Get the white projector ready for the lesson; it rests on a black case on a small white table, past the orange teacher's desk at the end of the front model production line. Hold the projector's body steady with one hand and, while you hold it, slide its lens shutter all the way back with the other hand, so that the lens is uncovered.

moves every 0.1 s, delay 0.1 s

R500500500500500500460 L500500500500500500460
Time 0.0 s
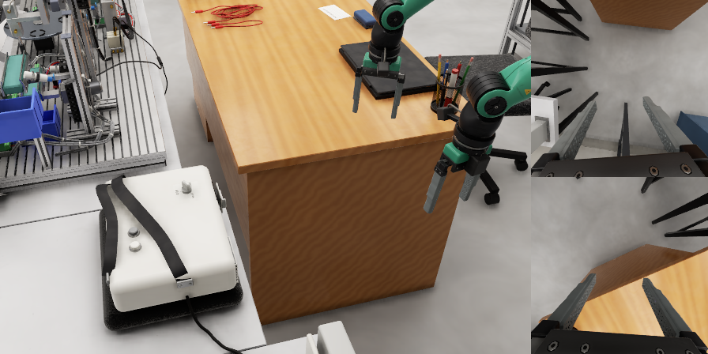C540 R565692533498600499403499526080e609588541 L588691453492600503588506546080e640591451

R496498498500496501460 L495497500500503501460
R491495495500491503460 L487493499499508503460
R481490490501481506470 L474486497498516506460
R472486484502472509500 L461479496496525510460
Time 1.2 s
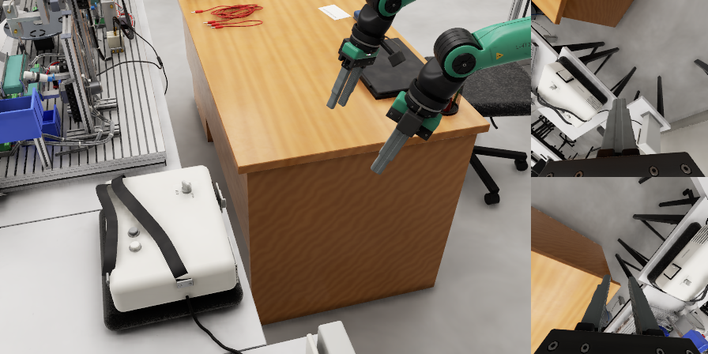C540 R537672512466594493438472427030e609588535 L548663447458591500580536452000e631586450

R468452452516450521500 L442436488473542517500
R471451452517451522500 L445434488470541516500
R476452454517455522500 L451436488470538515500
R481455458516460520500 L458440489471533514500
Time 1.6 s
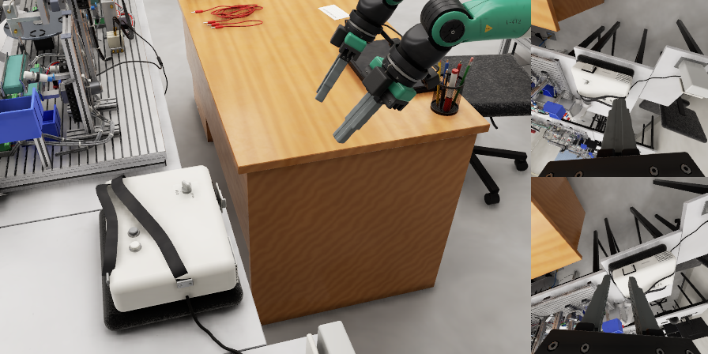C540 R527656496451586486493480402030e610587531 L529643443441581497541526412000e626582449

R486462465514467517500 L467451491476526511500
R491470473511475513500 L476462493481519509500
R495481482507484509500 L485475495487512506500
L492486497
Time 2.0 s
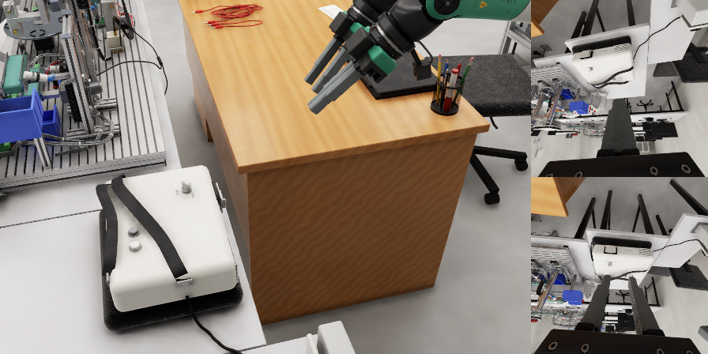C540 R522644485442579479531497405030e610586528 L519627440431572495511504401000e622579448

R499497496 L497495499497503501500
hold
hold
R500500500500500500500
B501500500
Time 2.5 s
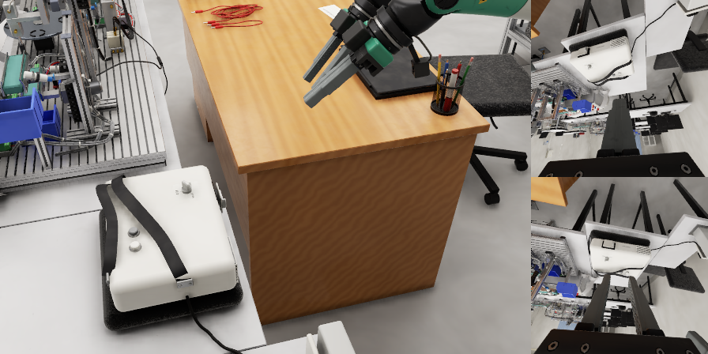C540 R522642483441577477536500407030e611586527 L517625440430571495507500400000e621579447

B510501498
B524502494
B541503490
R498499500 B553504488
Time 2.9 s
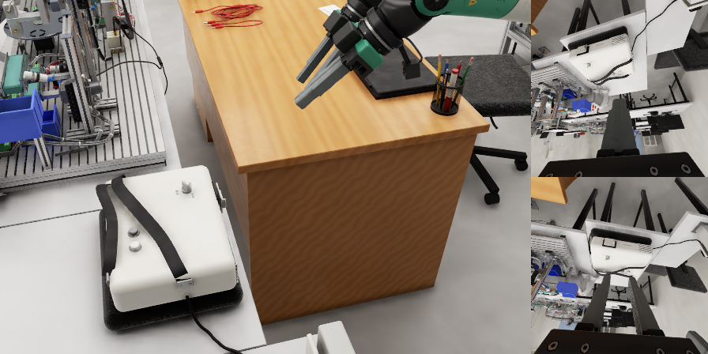C540 R516642483440577478535500406030e607586526 L511625439430571496506500400000e618579446

B558504487
B557504487
B550503488
B538503491
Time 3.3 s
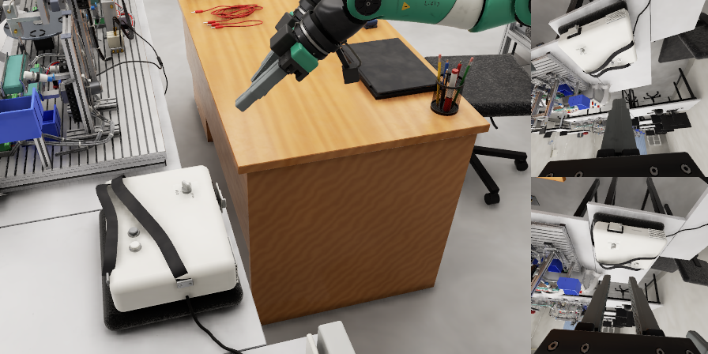C540 R494642480440577480531500405030e587586521 L487625437429571498502500400000e595579441

B521502495
hold
hold
hold
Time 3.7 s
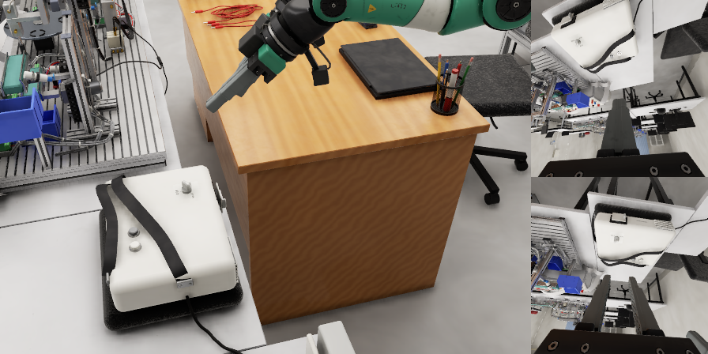C540 R486642480440577481530500405030e577586518 L479625437429571499501500400000e583579438

hold
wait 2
R500501500 L500501500
R500504500e500504500 L500504500e500504500
R500509500e500509500 L500509500e500509500
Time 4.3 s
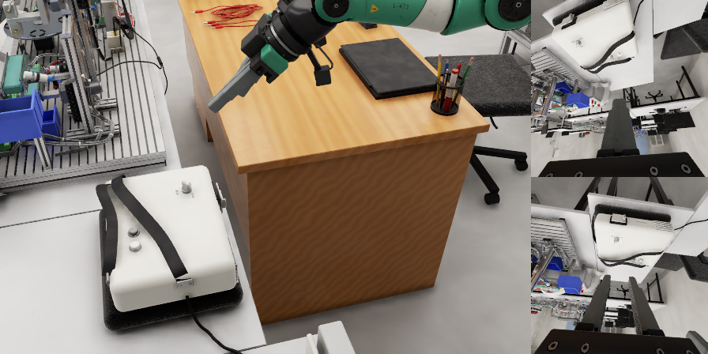C540 R486643480439577481530500405030e578586519 L480625437429571499501500400000e584579438

R500514500e500515500 L500514500e500515500
R500519500e500520500 L500519500e500520500
R500524500e500524500 L500524500e500524500
R500530500e500526500 L500530500e500526500
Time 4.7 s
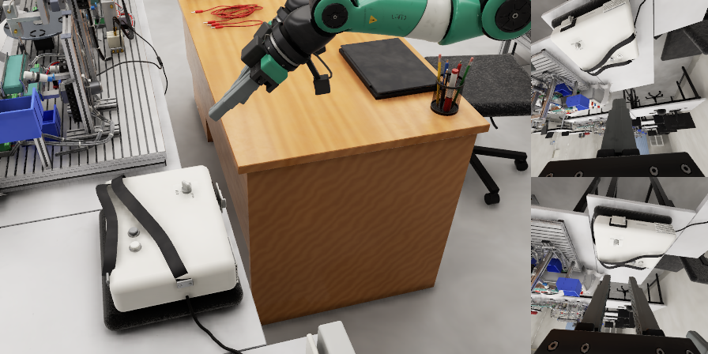C540 R486647480439577481530500405030e578590519 L480629437429571499501500400000e584583438

R500533500e499527500 L500533500e500527500
R500533500e499527500 L500533500e500527500
R500530500e500527500 L500530500e500527500
R500528500e500527500 L500528500e500527500
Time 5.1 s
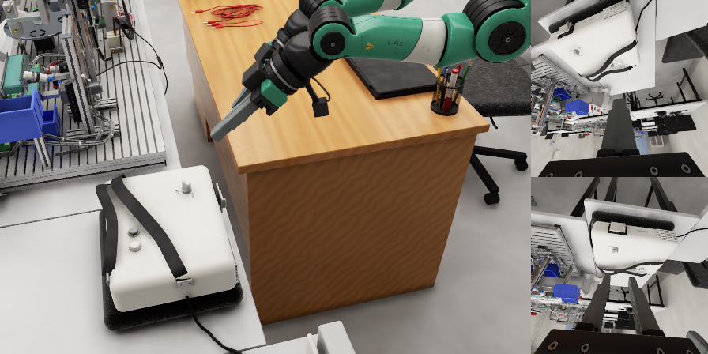C540 R486658480439577481530500405030e577599518 L479640437429571499501500400000e584591438

R500526500e500527500 L500526500e500527500
R500527500e500527500 L500527500e500527500
R500526500e500527500 L500526500e500527500
R500528500e500527500 L500527500e500527500
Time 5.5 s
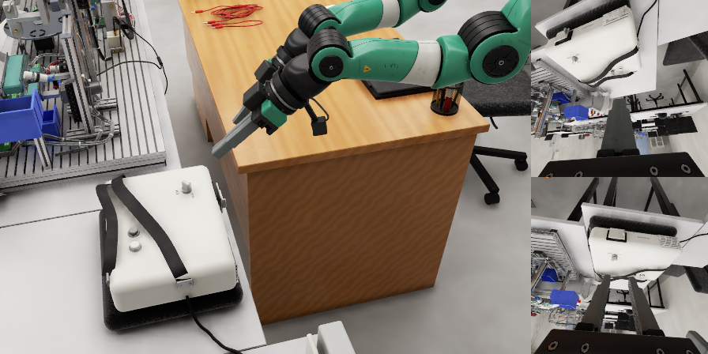C540 R486667480439577481530500405030e577607518 L479649437429571499501500400000e584600438

R500527500e500527500 L500527500e500527500
R500526500e500527500 L500526500e500527500
R500525500e500527500 L500526500e500527500
R500527500e500527500 L500527500e500527500
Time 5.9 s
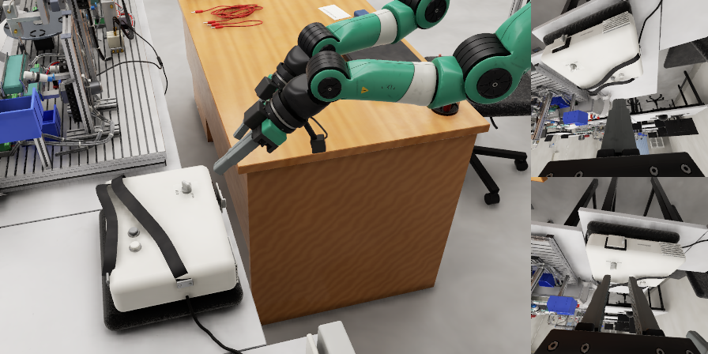C540 R486675480439577481530500405030e577616518 L480657437429571499501500400000e584609438

R500528500e500527500 L500527500e500527500
R500527500e500527500 L500527500e500527500
R500527500e500527500 L500527500e500527500
R500526500e500527500 L500527500e500527500
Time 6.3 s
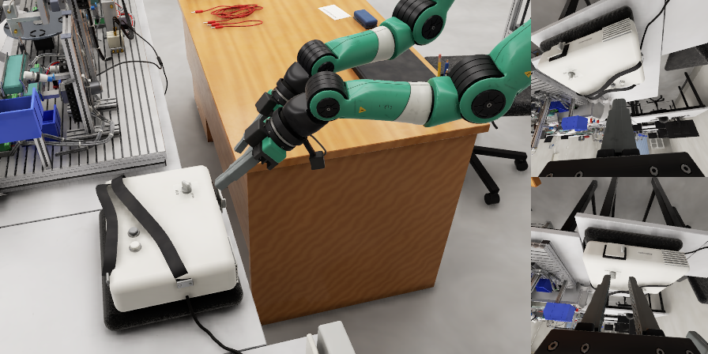C540 R486684480439577481530500405030e577625518 L480666437429571499501500400000e584617438

R500528500e500527500 L500527500e500527500
R500526500e500528500 L500526500e500527500
R500528500e500528500 L500527500e500528500
R500527500e500528500 L500527500e500528500
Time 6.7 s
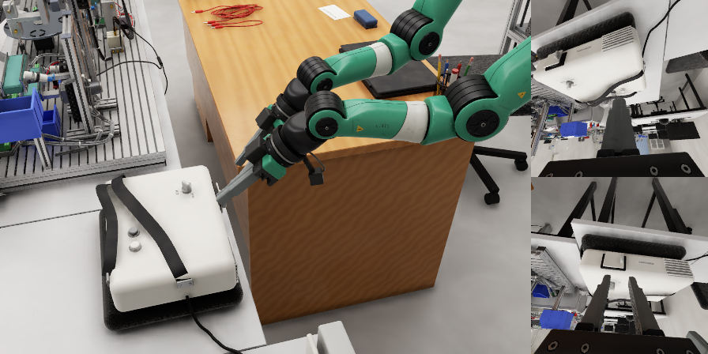C540 R486693480439577481530500405030e577634518 L480675437429571499501500400000e584626438

R500528500e500528500 L500528500e500528500
R500527500e500528500 L500528500e500528500
R500527500e500528500 L500528500e500528500
R500528500e500528500 L500528500e500528500
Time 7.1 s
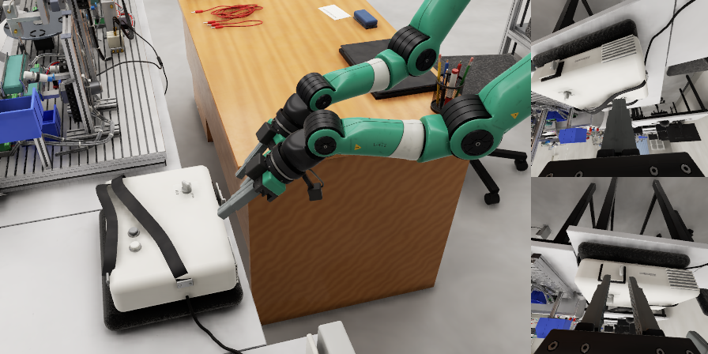C540 R486702480439577481530500405030e577643518 L479684437429571499501500400000e584635438

R500528500e500528500 L500527500e500528500
R500525500e500528500 L500525500e500528500
R500521500e501528500 L500521500e500528500
R500516500e501522500 L500516500e500522500
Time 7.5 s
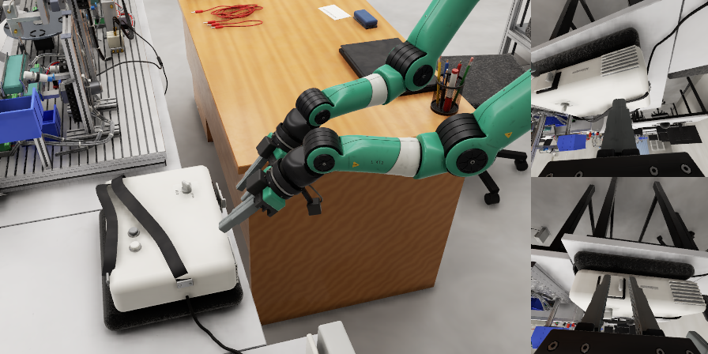C540 R486710480439577481530500405030e577652518 L479693437429571499501500400000e584644438

R500510500e501514500 L500510500e500514500
R500505500
hold
hold
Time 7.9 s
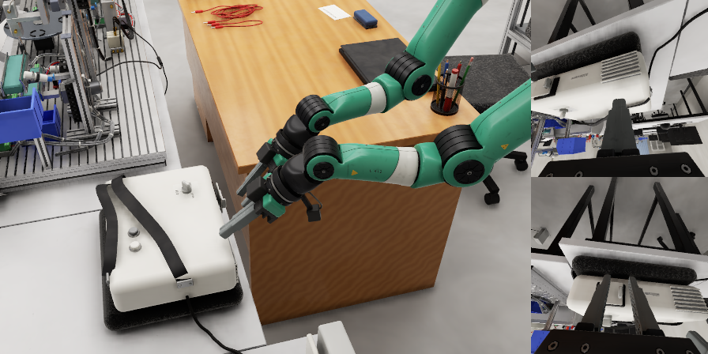C540 R486714480439577481530500405030e578658519 L479696437429571499501500400000e584650438

R497501498501501498494 L498504499500500498500
R492501496501501497500 L495507498500500496500
R487501493502502494500 L492510497500500494500
R483501492502502493500 L490511496500499492500
R483500493502502492500 L491512496500499492500
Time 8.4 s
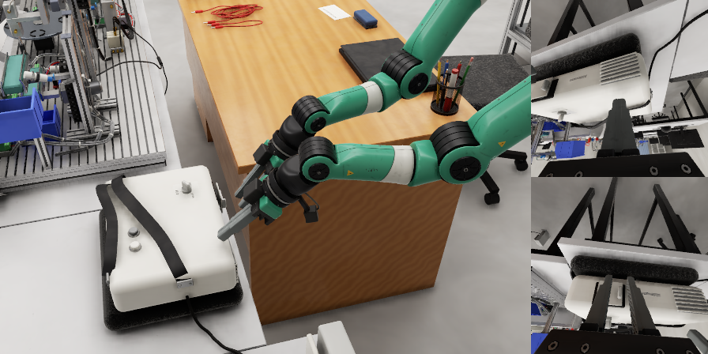C540 R484714479441579482529500404024e574655517 L478698436432573499501500400000e581647438

R484500494502502492500 L493511497500499492500
R487499496502502493500 L496509498500500494500
R490499497 L499507499500500495500
R494499499501501497500 L500504500
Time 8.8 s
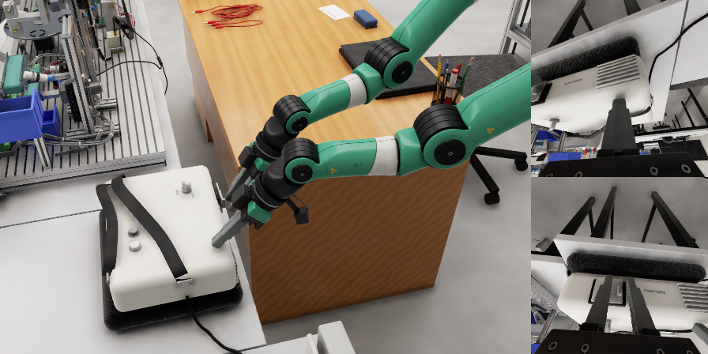C540 R479714477448584486527500404024e564645511 L476701435438579499502500400000e573639437

R497500500
L501504500
hold
hold
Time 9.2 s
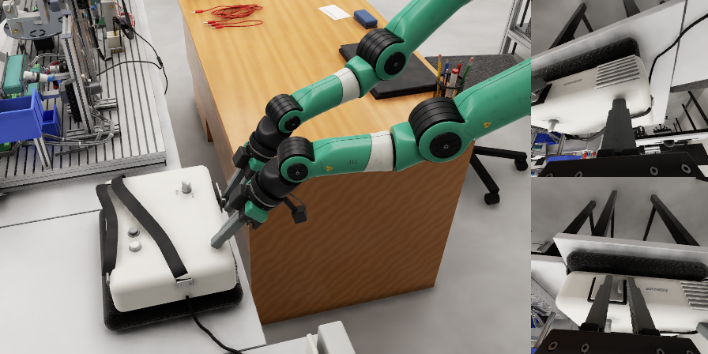C540 R478714476450586487526500403024e560640510 L475701435440580499502500400000e571636437

R500500500500500500476
hold
hold
hold
hold
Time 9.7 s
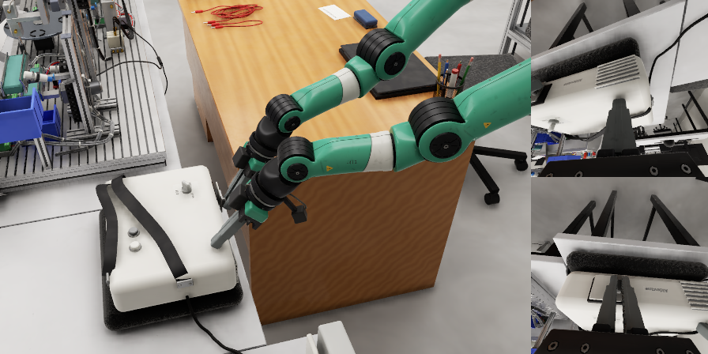C540 R478714476450586487526500403007e560640510 L475701435440580499502500400000e571636437

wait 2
R499500504
R498500509
R495500517
R494500523
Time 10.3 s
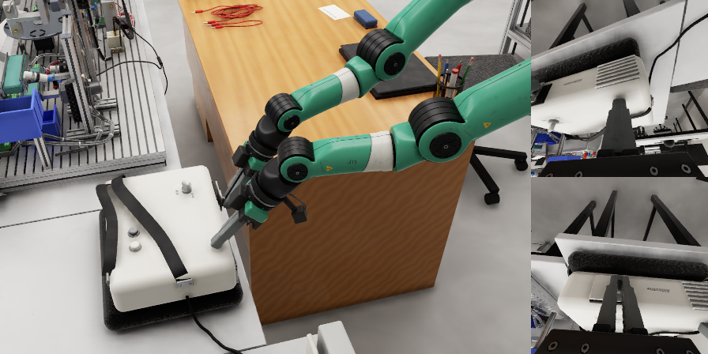C540 R477714478450586487526500403007e560641510 L475701435440580499502500400000e571636437

R492500527
R492500528
R493500524
R495500518
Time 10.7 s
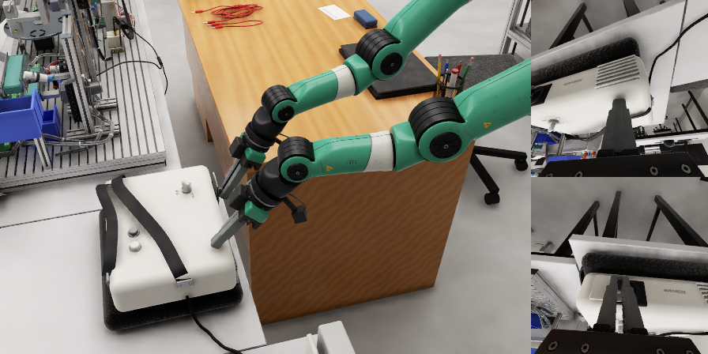C540 R475714486450586486526500404007e560643515 L475701435440580499502500400000e571636437

R497500510
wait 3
R499500501500500500500
hold
hold
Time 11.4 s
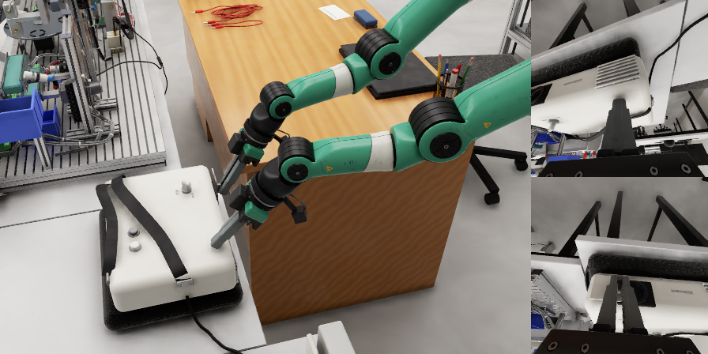C540 R474714488450586486526500404007e560644517 L475701435440580499502500400000e571636437

hold
R499500501
hold
hold
hold
R500500501500500500511
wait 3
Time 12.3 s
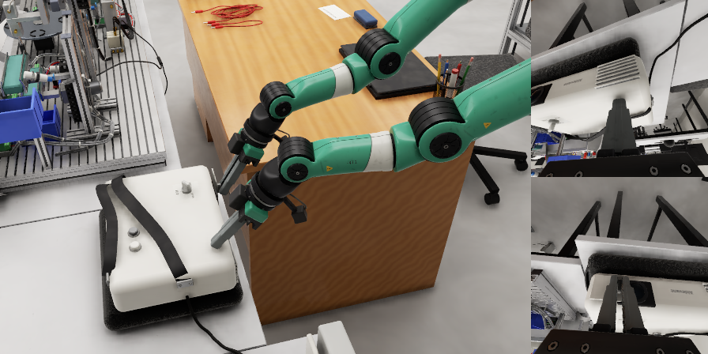C540 R474714488450586486526499404011e560644517 L475701435440580499502500400000e571636437

R501500500500500501540 L501503500
R504500503500500504540 L503500501
R510501506499500507540 L505496501500500501540
R517501508498500509534 L511491503500500506540
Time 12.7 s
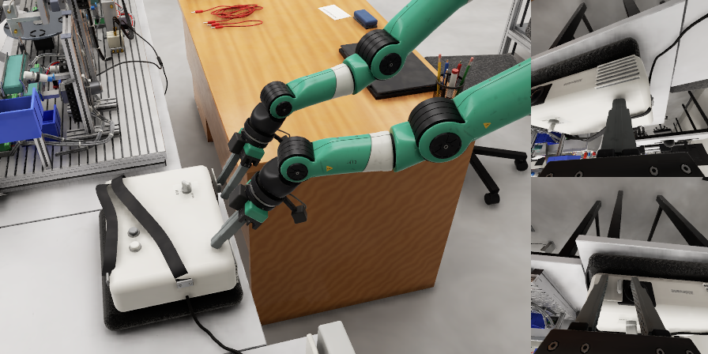C540 R475714489449585486526500404046e561645517 L475701435440580499502500400000e571636437

R523500508498500510500 L516485505500500513540
R526499508498500510500 L522483506500500518540
R532498508498500510500 L532480509500500520540
R536498509497500509500 L542479511500500519538
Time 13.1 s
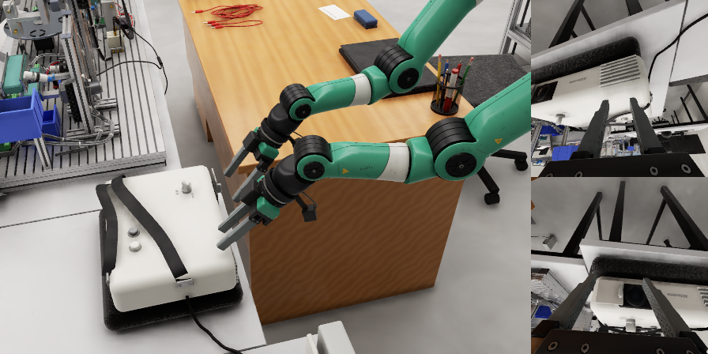C540 R481714491441579484526501404080e574656522 L480698436432574499502500400042e582649438

R533497509498500508500 L543483511500500515500
R527498507 L538488510500500511500
R515498504499500503500 L523493506
L511496503
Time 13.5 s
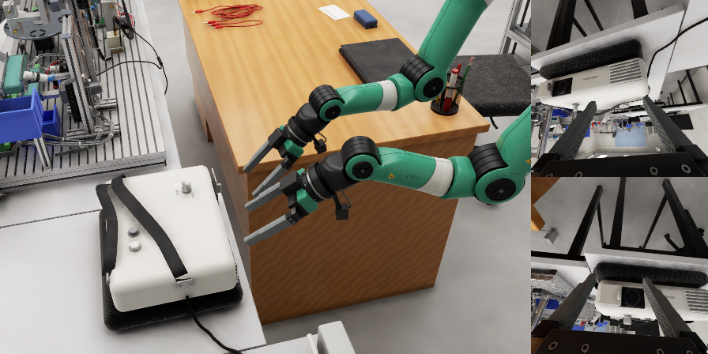C540 R492713494434573483526501404080e589664527 L493692440421561499502500400080e602662439

hold
hold
hold
hold
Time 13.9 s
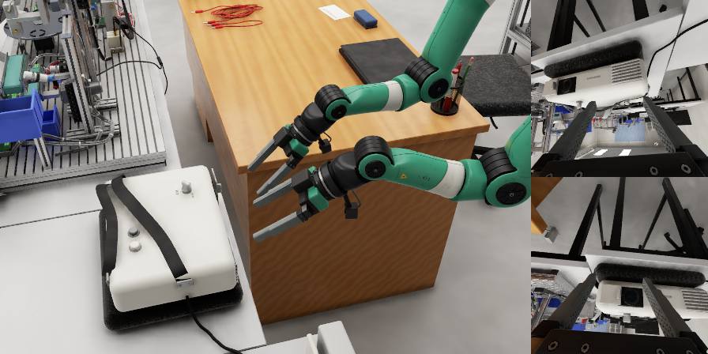C540 R493713495434573482526500404080e591665528 L495691441419558499502500400080e606663440

hold
hold
hold
hold
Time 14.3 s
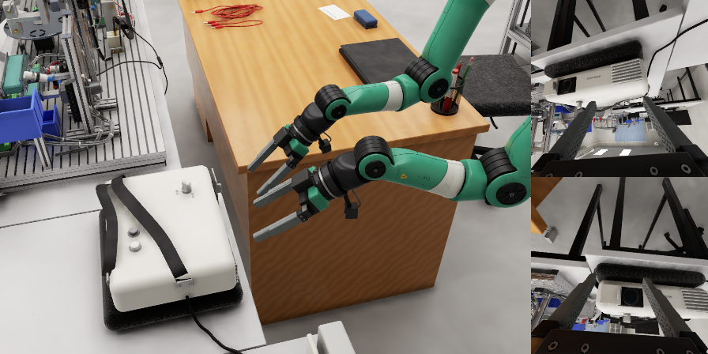C540 R493713495434573482526500404080e591665528 L495691441419558499502500400080e606663440

hold
hold
hold
hold
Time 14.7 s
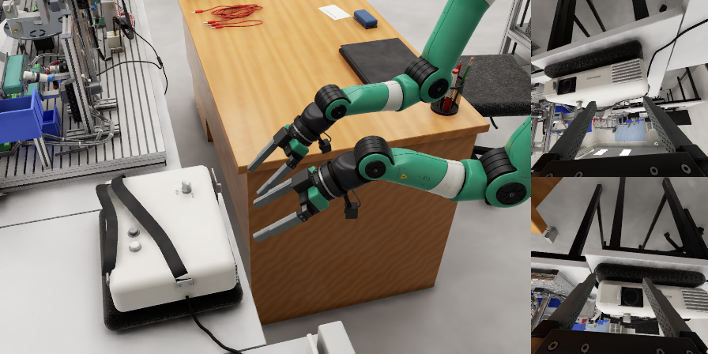C540 R493713495434573482526500404080e591665528 L495691441419558499502500400080e606663440

done
